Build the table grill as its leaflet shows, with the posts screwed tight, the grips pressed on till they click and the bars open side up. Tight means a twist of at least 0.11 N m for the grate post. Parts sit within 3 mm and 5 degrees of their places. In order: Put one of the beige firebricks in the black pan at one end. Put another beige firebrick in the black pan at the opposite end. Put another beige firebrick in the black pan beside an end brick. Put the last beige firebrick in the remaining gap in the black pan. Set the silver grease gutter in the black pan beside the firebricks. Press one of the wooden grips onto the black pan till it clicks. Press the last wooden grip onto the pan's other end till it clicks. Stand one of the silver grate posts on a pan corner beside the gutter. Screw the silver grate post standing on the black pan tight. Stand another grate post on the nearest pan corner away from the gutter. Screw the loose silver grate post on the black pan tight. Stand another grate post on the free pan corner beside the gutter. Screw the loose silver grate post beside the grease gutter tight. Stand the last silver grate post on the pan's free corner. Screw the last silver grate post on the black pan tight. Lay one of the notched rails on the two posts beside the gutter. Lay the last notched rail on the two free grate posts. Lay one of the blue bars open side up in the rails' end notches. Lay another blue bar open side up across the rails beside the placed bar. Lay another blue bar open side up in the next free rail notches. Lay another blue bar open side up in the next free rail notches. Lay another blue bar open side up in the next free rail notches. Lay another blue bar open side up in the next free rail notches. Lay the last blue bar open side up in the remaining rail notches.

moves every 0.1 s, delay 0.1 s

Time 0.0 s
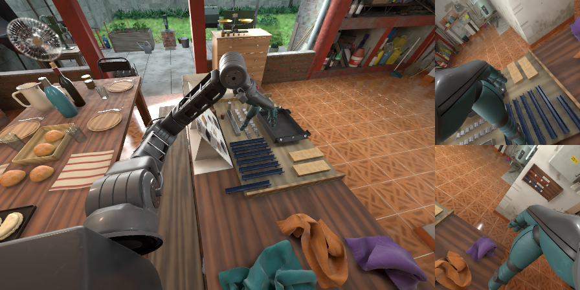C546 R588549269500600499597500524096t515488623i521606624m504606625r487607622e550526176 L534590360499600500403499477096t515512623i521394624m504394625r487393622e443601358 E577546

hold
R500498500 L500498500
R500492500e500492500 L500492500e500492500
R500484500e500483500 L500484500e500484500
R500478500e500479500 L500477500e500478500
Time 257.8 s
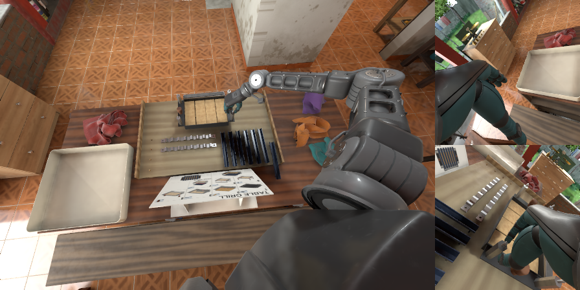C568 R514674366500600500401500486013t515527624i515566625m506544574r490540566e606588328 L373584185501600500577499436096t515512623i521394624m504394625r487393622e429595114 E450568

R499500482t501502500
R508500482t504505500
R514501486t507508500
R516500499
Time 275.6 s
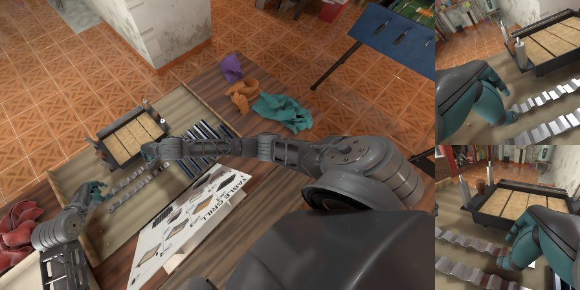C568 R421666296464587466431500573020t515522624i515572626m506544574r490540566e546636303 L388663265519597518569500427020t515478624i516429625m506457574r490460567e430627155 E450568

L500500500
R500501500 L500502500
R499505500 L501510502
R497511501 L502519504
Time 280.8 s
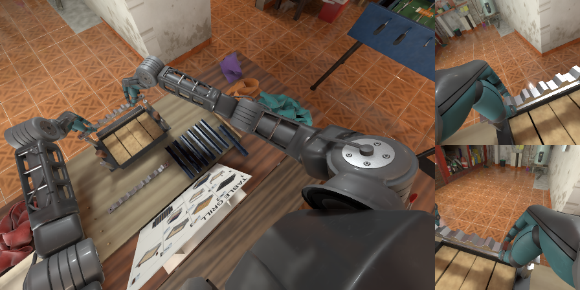C568 R404637353463586466431500573005t516533624i517561625m507545563r490543556e523611321 L373638323519597517569500427005t516468624i516439625m507455563r490457555e425596219 E450568

R500502499 L499500501
R500504499 L499502501
R500504499 L499503500
R499503500 L500503500
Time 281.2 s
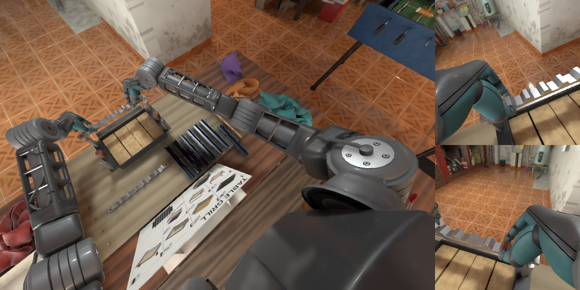C568 R405639353463586466432500573005t516533624i517561625m507545563r490543556e523612320 L373639323519597517569500427005t516468624i516439625m507455563r490457555e426596219 E450568

R499503500 L500502501
R500502500 L500502501
R500502500 L500502501
R499502500 L500503500
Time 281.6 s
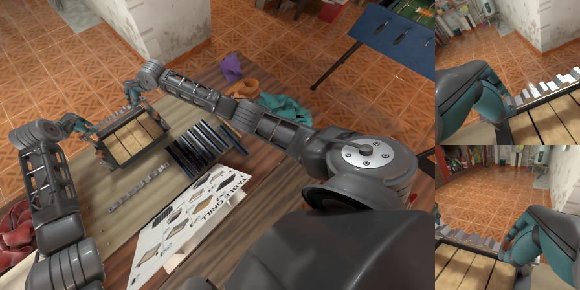C568 R405640353463586466432500573005t516533624i517561625m507545563r490543556e523612320 L373640323519597517569500427005t516468624i516439625m507455563r490457555e426596219 E450568

R499503500 L499503500
R499504500 L499503500
R500505500 L500504501
R500505500 L500505501
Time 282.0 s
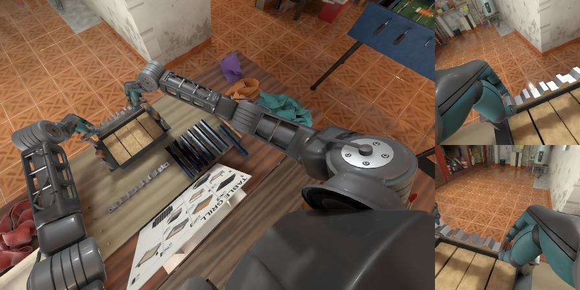C568 R404642353463586466432500573005t516533624i517561625m507545563r490543556e523613320 L372643323519597517569500427005t516468624i516439625m507455563r490457555e426596219 E450568

R500504500 L500505500
R499503500 L500503500
hold
hold
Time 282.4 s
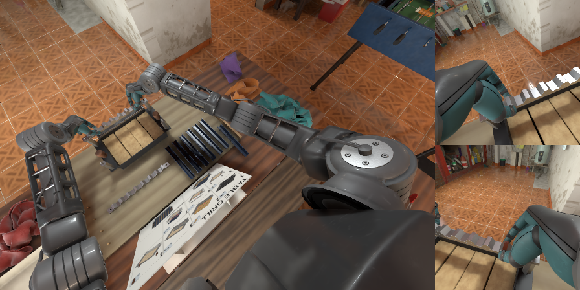C568 R404644353463586466432500573005t516533624i517561625m507545563r490543556e523613319 L373644323519597517569500427005t516468624i516439625m507455563r490457555e427597219 E450568

R500500500e502498503
Re504494507
Re505491510 L500500501
R500499500e505490512
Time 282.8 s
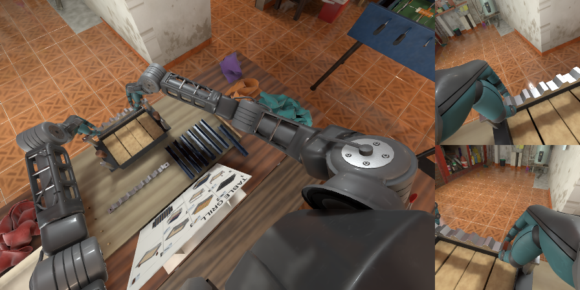C568 R404644353463586466432500573005t516533624i517561625m507545563r490543556e525611322 L373644323519597517569500427005t516468624i516439625m507455563r490457555e427597219 E450568

Re505489512
hold
hold
hold
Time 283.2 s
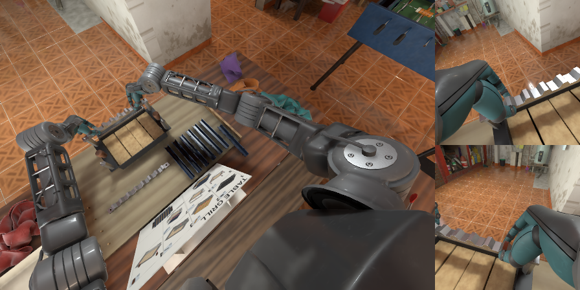C568 R404644353463586466431500573005t516533624i517561625m507545563r490543556e526608325 L373644323519597517569500427005t516468624i516439625m507455563r490457555e427597219 E450568

R499500500t502521493i502479492 L500501500t503479493i504520492
Rt501506498i501494498 Lt501494498i501506498
R500500500t500499500i501501500 Lt500501500i500499500
Rt501497500i501504500 Lt500503500i499497500
Rt500494500i500505500m500500501r500500501 Lt499506500i499495500m500500501r500500501
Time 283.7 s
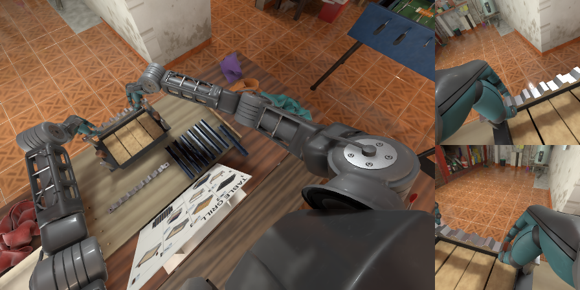C568 R404644353463586465431500573009t516530624i517563625m507545563r490543556e526608325 L373644323519597517569500427009t516470624i516437625m507455563r490457555e427597219 E450568

Rt500492500i499509500m500499505r500498505 Lt499509500i499491500m500500502r500502505
Ri499505500m500498507r500499505 Lt499506500i499494500m500501507r500503506
Rt500497500m500499507r500499505 Lt500502500i500497500m500500506r500502507
R500497501i499500500m500500506r500499505 L500496500m500500506r500501505
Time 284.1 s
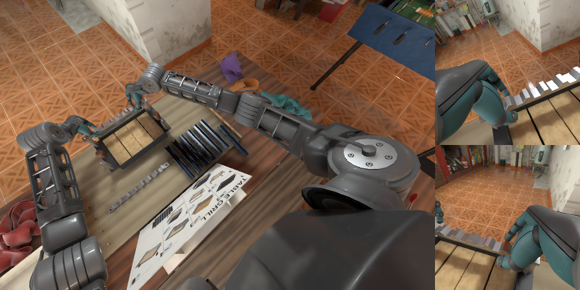C568 R404644353463586465431500573019t515523624i516570625m507543570r490541561e526608325 L373644323519597517569500427020t515477624i515430625m507456568r490460562e427597219 E450568

R500484500r500499505 L500483500m500500505r500500504
R500469499t500501500 L500470499m500501504
R501460496 L501462494m499500502
R504460489t499500500i500501500 L504461486501500499500t500501500i500499500m499500501
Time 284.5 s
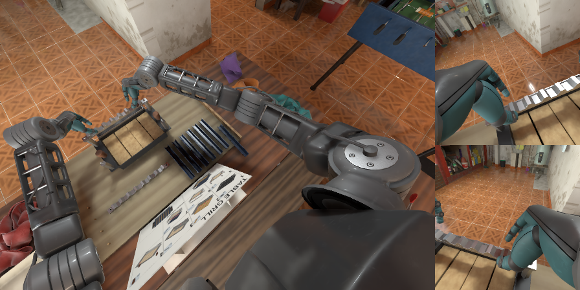C568 R405632352463586466431500573019t515523624i515571625m507544574r490540566e526605327 L373633322518597518569500427019t515477624i515430625m506457573r490460566e424596217 E450568

R510467475e512497508 L509469473502500497500m500500501
R514476463t500499500e516503506 L513479461503500496500e486526458
R517489455e517509502 L516490452504500496500
R517497450e517513499 L518497449504501495500
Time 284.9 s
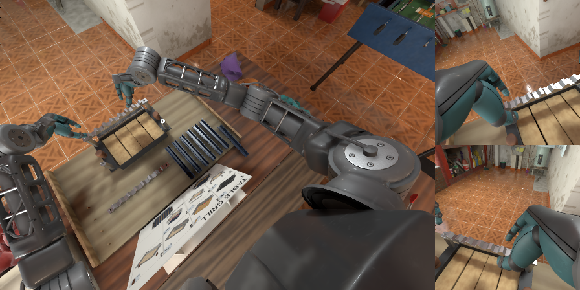C568 R409621340463586466432500573020t515523624i515572625m507544574r490540566e531605329 L378623310521595521569501428020t515478624i515428625m506457574r490460566e420603206 E450568

R518501449 L518501449503501495500
R518501450 L518501450503500495500
R518500450 L517501449504500495500
R518501449500500499500 L517501449504501495500
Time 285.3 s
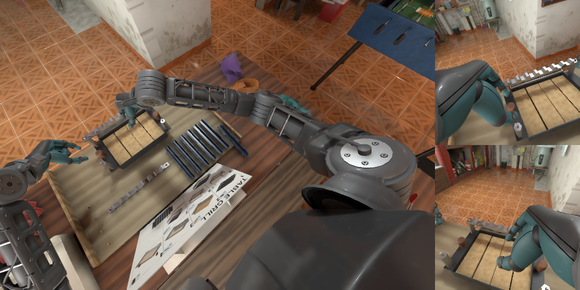C568 R418621318463586466432500573020t515522624i515572625m507544574r490540566e537611328 L386623288527592527569501428020t515478624i515428625m506457574r490460566e420616184 E450568

R518501449 L518501449503501495500
R517502450e503510493 L517503450503500495500
R516510454e504511492 L516511454504500495500
R515519460 L514520460503501495500
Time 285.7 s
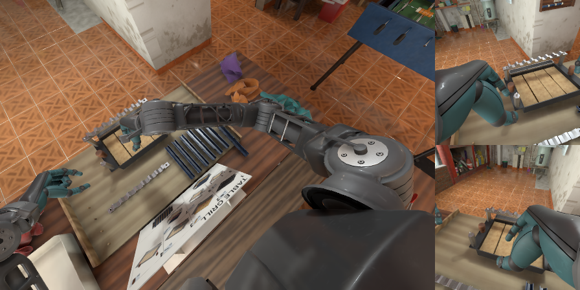C568 R426622297463586466432500573020t515522624i515572625m507544574r490540566e540616325 L394623267533589532569501428020t515478624i515428625m506457574r490460566e424623161 E450568

R511528472 L510529472502501497500
R505535484 L505535484
R502538494 L502539494
R501540498 L500540498
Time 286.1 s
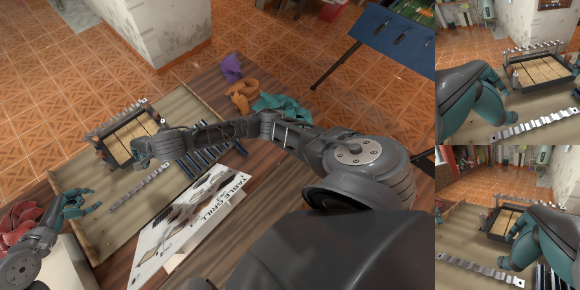C568 R430635286464587466432500573020t515522624i515572625m507544574r490540566e543623320 L398637256536587534568501427020t515478624i515428625m506457574r490460566e433627146 E450568

R500541500e513508495 L500540500
R500540500e511507495 L500540500
R501540501e510508493 L500540500
R501539500e509508492 L500539500
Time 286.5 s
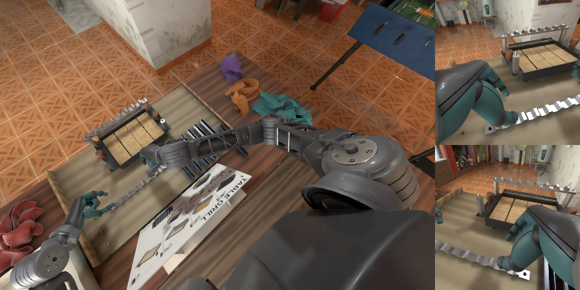C568 R430652286464587465432500573020t515522624i515572625m507544574r490540566e548627317 L398654256537586534568500427020t515478624i515428625m506457574r490460566e439630143 E450568

R500534500 L500534500
R500526500 L500527500
R500515500 L499514500
hold
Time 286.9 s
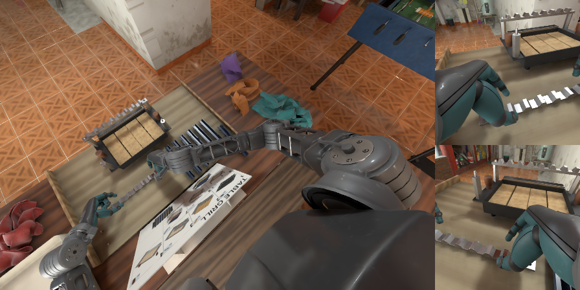C568 R430666286464586465432501573020t515522624i515572625m507544574r490540566e552630314 L398668256537587534568500427020t515478624i515428625m506457574r490460566e443633144 E450568

hold
L500500500
R500501500 L501501500
R500507500 L500506500
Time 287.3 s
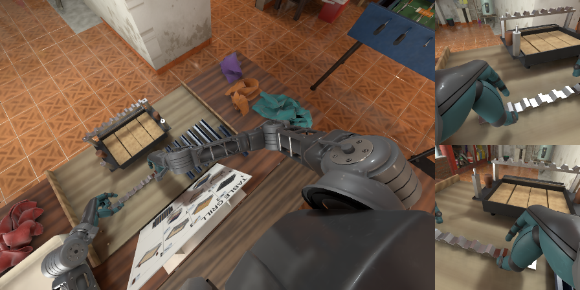C568 R430666286464586465432500573020t515522624i515572625m507544574r490540566e552630314 L398668256536587534568500427020t515478624i515428625m506457574r490460566e443633144 E450568

R500512500 L500511500
R500513499 L501512500
R500511500501500500500 L501510500
R500506500 L500505500499500500500
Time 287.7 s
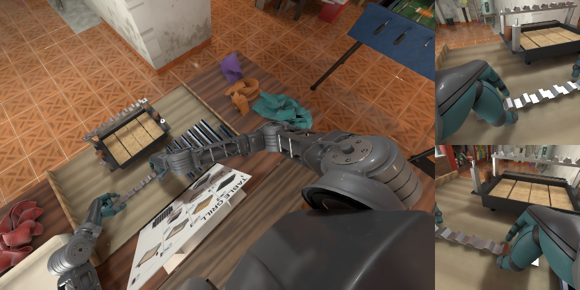C568 R430671286464587466432500573020t515522624i515572625m507544574r490540566e552631312 L398673256536587534568500427020t515478624i515428625m506457574r490460566e444634144 E450568

hold
hold
Rt500507500i500494500 Lt500493500i500506500
Rt500511500i500489500 Lt500488500i500511500
R500500500t500511500i501489500 Lt500489500i500511500
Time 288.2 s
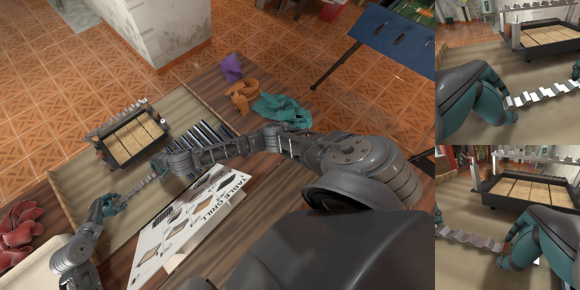C568 R430672286464587466432500573015t515526624i515568625m507544574r490540566e552632312 L398673256536587534568500427015t515474624i515432625m506457574r490460566e444634145 E450568

Rt500504499i500495499 Lt500496499i500504499
Rt501515495i502487495m500500498r500500498 Lt502485495i503514495m500500498r500500498
Rt503528488i505474488m500500497r500500497 Lt503472488i505527488m500500497r500500497
Rt504534484i506469484m500500497r500500497 L500500500t504466484i506532484m500500497r500500497
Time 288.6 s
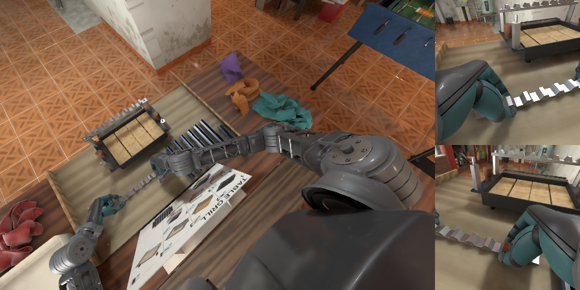C568 R430672285464587466432500573006t515532624i515561625m507544573r490540565e552632312 L398673256536587534568500427005t515468624i516438625m507456573r490460565e444634145 E450568

Rm500500497r500500497 Li506532483m500500497r500500497
Rt504534484i507467483m500500497r500500497 Lt504467484i506533483m500500497r500500497
Rm500500497r500500497 Lm500500497
Rm500500497r500501497 Lm500500497r500499497
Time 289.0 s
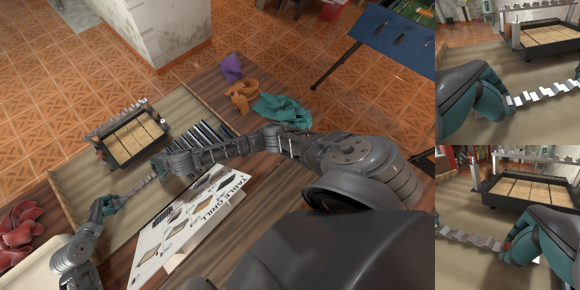C568 R430672285464587466432500573004t515533624i516561625m507544569r490540561e552632312 L398673256536587534568500427004t515467624i515438625m507456569r490460561e444634145 E450568

R500499500 L499499500
R500494500m500500497r500501497 L499495500m500500497r500499497
R500488500 L499488500
R499481501m500500497r500501498 L499480500m500500497r500499498
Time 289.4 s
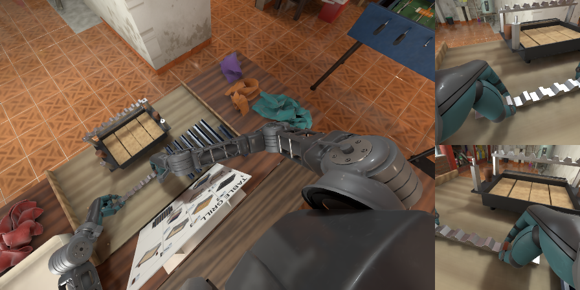C568 R430670285464587466432500573005t515533624i516561625m507544565r490542557e552631312 L398671256537587534568500427004t515466624i515438625m507456565r490459557e444633144 E450568

R499474501e497493509 L499474500
R499467501e495491511 L499468501
R500464502e495491510 L499464502m500499499r500499500
R499463504e494491510 L499463503
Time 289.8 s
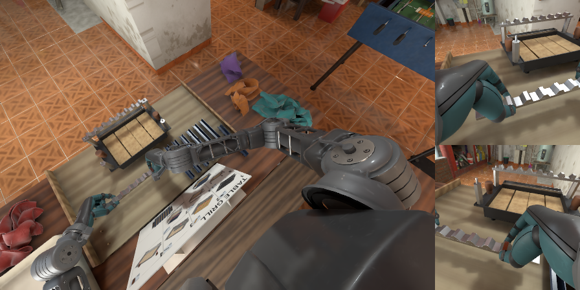C568 R430659286463587466432500573005t515533624i516561625m507544563r490542556e551629315 L398660256536587534568500427004t515466624i515438625m507456564r490458556e442632144 E450568

R499464506 L499464505
R500464510 L499464510
R499465515 L499466514
R499469520 L499469520
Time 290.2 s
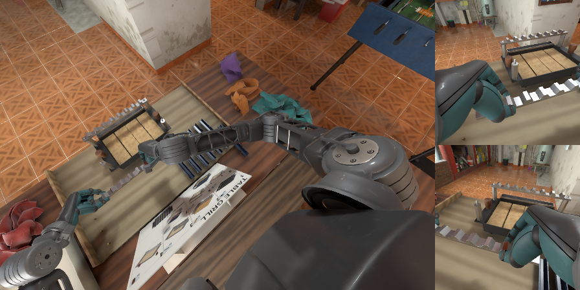C568 R430642290464587466432500573005t515533624i516561625m507544563r490542556e547624320 L398643260536587534568500427005t515466624i515438625m507455563r490457556e435629148 E450568

R499473525 L499473524
R499479530 L499480529
R500486534e506486514 L499486533
R500492536e508487513 L499493536
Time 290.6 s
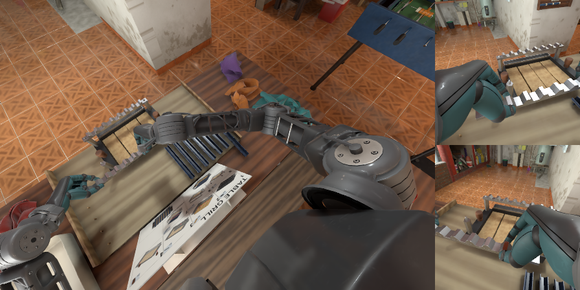C568 R429633300464587466432500573005t515533624i516561625m507544563r490543556e547620324 L398634270536587533568499427005t515466624i515438625m507455563r490457556e430628157 E450568

R499497537499500500500e509489510 L498497537501499500500
R499500537 L498500536
R499501536 L499502535
R499504533 L499504532500500500500
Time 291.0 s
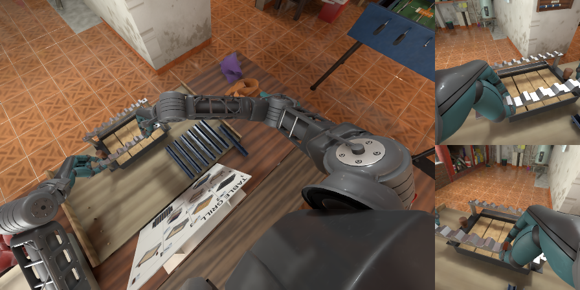C568 R429633318464587465431501573005t515533624i516561625m507544563r490543556e551614329 L397634288537587534569500427005t515466623i515438625m507455563r490457556e428626176 E450568

R500506529 L499505528
R500508520 L499508519
R500508511 L499510511
R500506504
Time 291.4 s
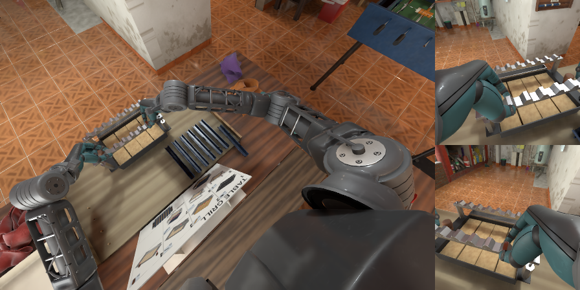C568 R428636327464587465431501573005t515533624i516561625m507544563r490543556e552614330 L397638297537587534569499427005t515466623i515438625m507455563r490457556e428625183 E450568

L499501500
hold
hold
L499499500
R501502500 L499500500
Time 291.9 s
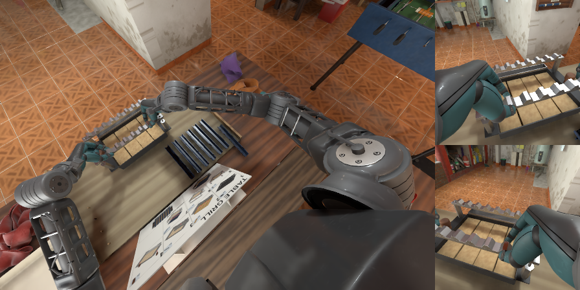C568 R428637327464587466431500573005t515533624i516561625m507544563r490543556e552614330 L397638298537587534569500427005t515466623i515438625m507455563r490457556e429625183 E450568

R501504500 L500502500
R501504500 L501503499
R501503500 L500502499
R500503500 L499502500
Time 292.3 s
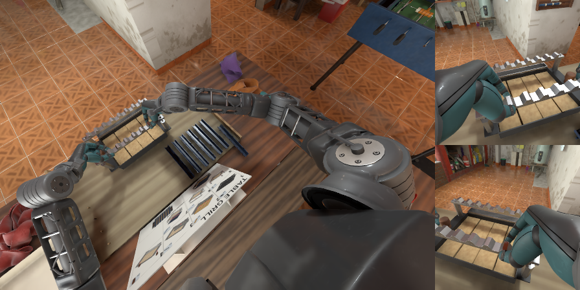C568 R429638327464587466432500573005t515533624i516561625m507544563r490543556e553614330 L397639297537587534569500427005t515466623i515438625m507455563r490457556e429626183 E450568

R500502501 L499502500
R500502501 L500502500
R500502501 L500503500
R500503500 L499503500
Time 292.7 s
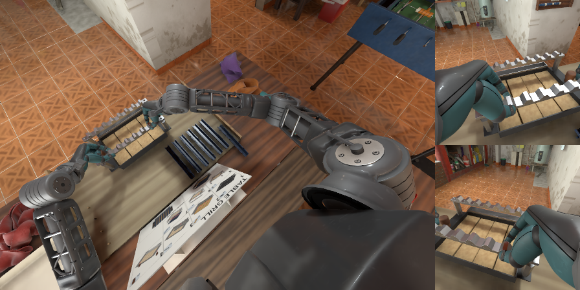C568 R429640327464587466432500573005t515533624i516561625m507544563r490543556e553615329 L397641297537587534569500427005t515466623i515438625m507455563r490457556e429626183 E450568

R500504500 L499504500
R500504501 L499504500
R500504501 L500505500
R500504501 L500504500
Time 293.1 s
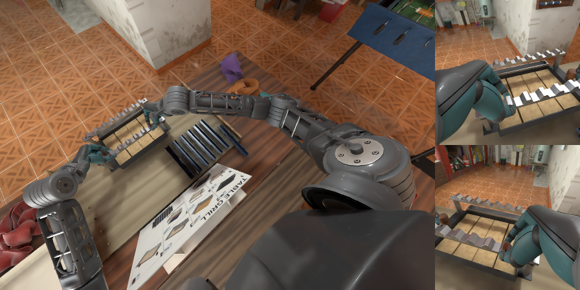C568 R429642327464587466432500573005t515533624i516561625m507544563r490543556e553616329 L397643297537587534569500427005t515466624i515438625m507455563r490457556e430627183 E450568

R500503500 L499503500
R500502500 L499501500
hold
hold
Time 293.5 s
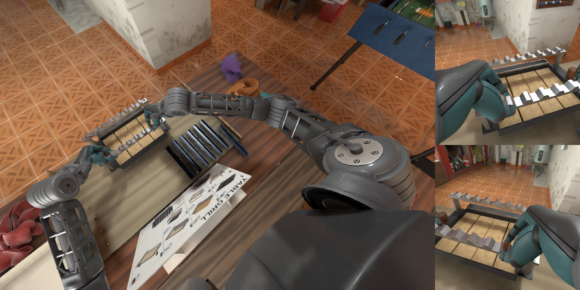C568 R429644327464587466432500573005t515533624i516561625m507544563r490543556e554616328 L397644297537587534569500427005t515467624i515438625m507455563r490457556e430627182 E450568

Rt503523491i504478491m500501500 Lt503477491i504523491
Rt501506499i501495499m500501500 Lt501495499i501506499
Rt500498500i500501500m500499500 Lt500502500i500499500
Rt500497500i500503500m500499500 L500501500t500503500i500497500
Rt500493500i500506500m500499501r500500501 L500501500t500508500i500494500m500500501r500500501
Rt500492500i500509500m500500504r500499505 Lt500509500i500491500m500501505r500502505
R500500500t500494500i500505500m499500508r500499505 Lt500506500i500495500m500500506r500501505
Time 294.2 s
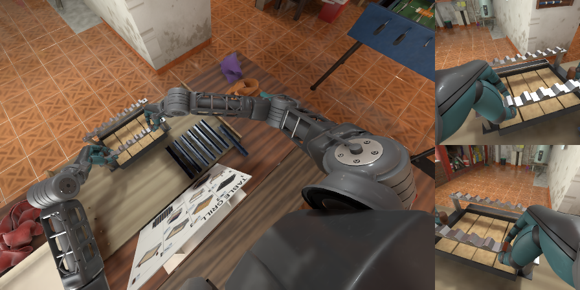C568 R429644327464587466432500573011t515528624i516565625m507544563r490543556e554616328 L397644297536587534569500427011t515471624i515434625m507455563r490457556e430627182 E450568

Rt500498500m499500508r500499505 Li500499500m499500506r500501505
R500496500m499500506r500499505 L500495499m499500506r500501505
R501481500m500500502r500499505 L500482497m500501505
R502467500m500500502 L499470492499500501500t500509500i500491500r500501503
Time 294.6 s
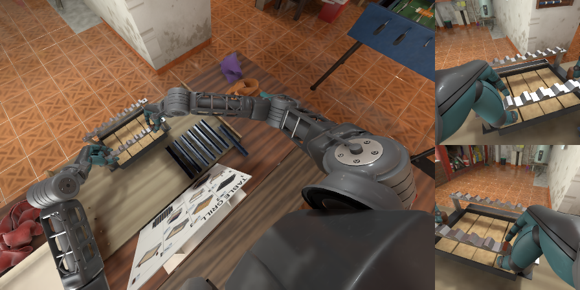C568 R429643327464587466431500573019t515523624i516570625m506543572r490541563e554616329 L397644297537587534569500427019t515477624i515430625m506456571r490459563e430627182 E450568

R504460502501499500500e500485512 L497464483498502503500t500514500i499486500
R507461502502497499500 L495465472496504506500
R508471502504491497500 L495468463494505508500i500494500
R508481502507486496500 L495472458493505508500
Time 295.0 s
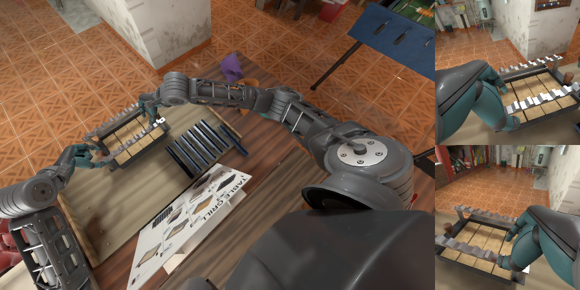C568 R431625328466588467429499570018t515523624i516570625m506543574r490540566e553608334 L395627288532590529566501425038t515490624i515416625m507457574r490460566e424622176 E450568

R509488503508484495500 L494476455493505509500
R510492502508484495500 L494477454493506509500
R511496503509484495500 L494477453493506509500
R512498503509484495500 L493477454493506509500
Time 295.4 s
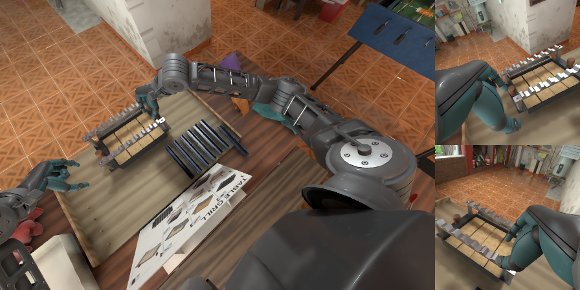C568 R435621329478593471416497554018t515523624i516570625m506543574r490540566e554604336 L393618270522596519561502420040t515491624i515416625m507457574r490460566e420618166 E450568

R512501503508484495500 L493477454493506508500
R510501503508484495500 L494477454493505508500
R508502502508484495500 L495478455492506510500
R508504501507486496500 L495480459492506509500
